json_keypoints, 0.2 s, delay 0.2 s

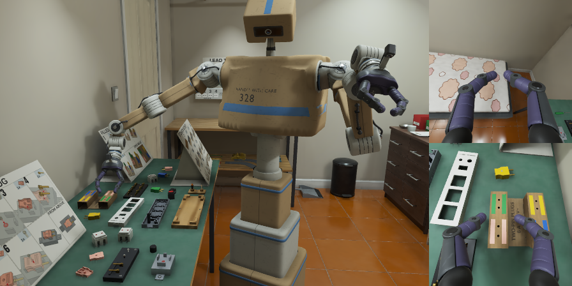R 384 -586 56, 61 31 -73, 46 -89 1, 51, tips 0 -34 146, 0 33 147. L 544 446 493, 86 27 -44, 40 -89 22, 11, tips 0 14 146, 0 -14 146. Base. Camera 1310 463 587, -85 -47 -24, -49 87 0
{"right": {"points": [310.4, -623.1, 143.3, 367.4, -554.5, 55.5, 399.8, -617.8, 56.0], "thumb": [0.0, -34.3, 145.8], "index": [0.0, 33.4, 146.5]}, "left": {"points": [441.3, 413.2, 545.8, 550.1, 432.3, 496.5, 537.7, 460.0, 489.7], "thumb": [0.0, 13.7, 145.7], "index": [0.0, -13.9, 146.2]}, "base": [0.0, 0.0, 0.000]}

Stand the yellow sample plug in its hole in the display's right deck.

{"right": {"points": [308.9, -621.0, 152.7, 365.0, -551.2, 65.2, 398.3, -615.2, 65.2], "thumb": [0.0, -34.9, 145.8], "index": [0.0, 34.2, 146.5]}, "left": {"points": [441.4, 413.4, 545.8, 550.3, 432.4, 496.4, 537.9, 460.1, 489.5], "thumb": [0.0, 13.2, 145.5], "index": [0.0, -14.0, 146.1]}}
